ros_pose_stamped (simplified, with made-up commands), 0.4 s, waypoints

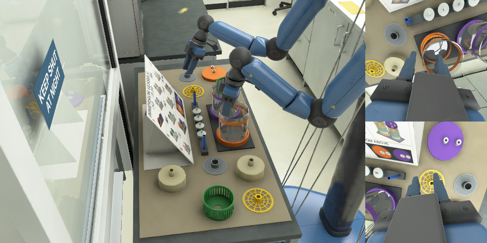R 568 -398 150, 39 12 -91, 33 -94 2, 32. L 460 -23 196, 14 -9 -99, -45 -89 2, 44. Base. Camera 694 1014 1026, -5 -77 -64, -99 10 -5
right_pose: {position: {x: 0.5685, y: -0.3980, z: 0.1497}, orientation: {x: -0.963, y: -0.166, z: -0.209, w: 0.025}}
right_gripper: {position: 0.0315}
left_pose: {position: {x: 0.4597, y: -0.0232, z: 0.1962}, orientation: {x: 0.969, y: -0.231, z: 0.078, w: 0.028}}
left_gripper: {position: 0.0438}
base: {forward: 0.0000, left: 0.0000, turn_left: 0.000}

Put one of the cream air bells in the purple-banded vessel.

right_pose: {position: {x: 0.5686, y: -0.3985, z: 0.1494}, orientation: {x: -0.963, y: -0.166, z: -0.209, w: 0.025}}
left_pose: {position: {x: 0.5702, y: 0.0750, z: 0.1783}, orientation: {x: 0.987, y: -0.146, z: 0.064, w: 0.013}}
base: {forward: 0.0000, left: 0.0001, turn_left: 0.000}
